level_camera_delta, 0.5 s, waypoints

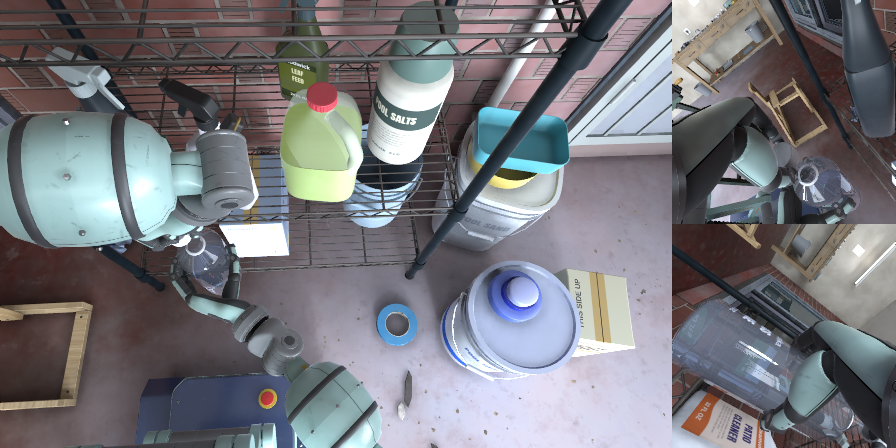R -207 701 228, -22 -1 98, -98 0 -22, 62, tips 16 3 125, 21 80 125, 4 81 125, -12 83 121. L -205 553 215, 0 100 1, 100 0 7, 13, tips 14 -30 124, 14 -71 125, 6 -45 63, -10 -43 56. Camera 793, 3 92 39, 100 -4 0

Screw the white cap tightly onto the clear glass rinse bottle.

R495499497500501500485t496537496i499476495m500487497r501491499 L500500500500500500487t503479493i504520495m500500500r500501500
